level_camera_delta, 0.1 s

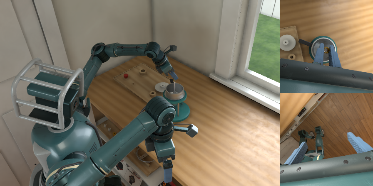R 17 687 516, 0 100 0, 21 0 -98, 110. L 117 833 1149, 51 85 12, 24 0 -97, 14. Base. Camera 1079, -5 63 78, 100 7 0

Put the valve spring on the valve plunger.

L499505501500500500486
